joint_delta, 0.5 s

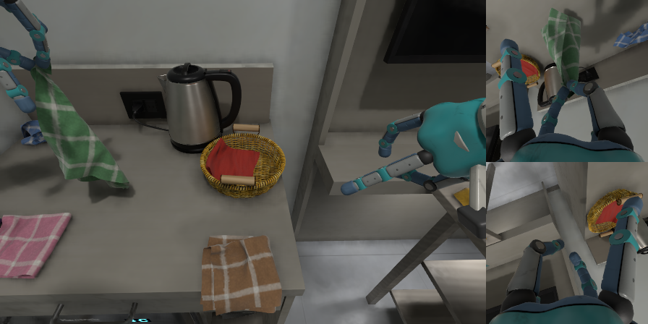R joints 85 49 -112 120 26 -47 80, 444 -136 318, 51 28 -82, 57 60 56, 16, tips 0 -15 123, 91 0 113, 0 14 123, -96 0 108. L joints 31 79 -32 129 63 -79 -7, 420 369 427, 40 2 -92, -45 88 -18, 0, tips 0 9 124, 85 0 117, 0 -4 123, -76 0 122. Torso joints 560. Base. Head 13 41. Camera 159 18 532, 73 16 -66, 22 -98 0

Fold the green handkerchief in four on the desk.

R478539504533475471521501t500499500i504500496m500501500r500500500 L556439468462491473465501t500491494i500500500m500513492r500500500 B501496541 E501500
